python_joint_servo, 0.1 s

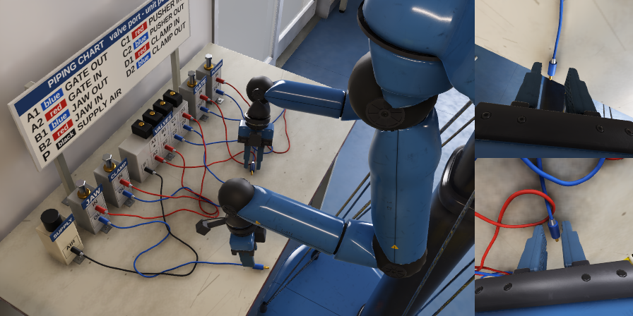R joints -15 -1 90 20 -91 -98, 387 -54 22, -13 31 -94, -92 -39 0, 24. L joints 7 -24 118 2 -104 -165, 248 227 60, -17 -6 -98, 36 -93 0, 34. Torso joints 715. Base. Camera 43 733 1030, 29 -59 -76, -87 -49 4
right.servo_j([-0.266, -0.015, 1.566, 0.342, -1.596, -1.705])
right.gripper.move(0.024)
left.servo_j([0.123, -0.417, 2.066, 0.043, -1.822, -2.885])
left.gripper.move(0.034)
torso.move(0.715)
base.move(0.000, 0.000, 0.000)

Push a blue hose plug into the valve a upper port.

right.servo_j([-0.263, -0.012, 1.548, 0.343, -1.581, -1.715])
left.servo_j([0.123, -0.416, 2.065, 0.043, -1.822, -2.885])
